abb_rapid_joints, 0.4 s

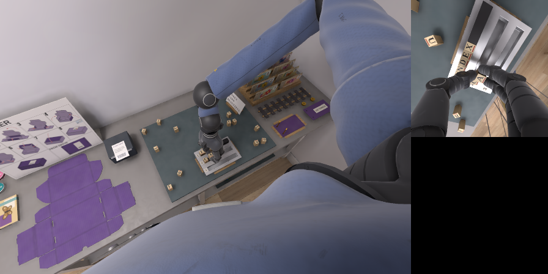R joints 84 35 -125 127 -62 -23 -35, 459 -170 80, -6 -2 -100, -85 -52 6, 7, tips 0 -17 176, 15 7 177, -15 18 178. Torso joints 898. Head -19 60. Camera 120 -27 896, 46 -16 -87, -33 -95 0
MoveAbsJ [84.5,35.3,-125.0,126.9,-61.9,-22.7,-34.5], vmax, fine, tool0;
g_MoveTo 7.2;
Set_thumb [0.0,-17.3,176.0];
Set_index [15.2,6.5,176.7];
Set_middle [-15.2,18.2,178.2];
Set_torso [898.4];
Set_head [-19.0,60.5];

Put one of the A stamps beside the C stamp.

MoveAbsJ [83.9,35.0,-125.0,126.5,-61.4,-23.4,-36.6], vmax, fine, tool0;
g_MoveTo 0.0;
Set_thumb [0.0,-14.0,174.9];
Set_index [15.2,6.2,176.6];
Set_middle [-15.2,13.4,176.2];
Set_head [-19.0,60.3];
